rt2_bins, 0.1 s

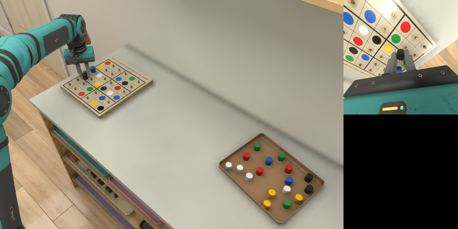R 483 655 79, 0 -1 -100, -97 25 0, 20. Camera 364 -394 886, 31 61 -73, 89 -45 0

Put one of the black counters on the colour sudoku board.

0 124 135 125 128 127 129 228
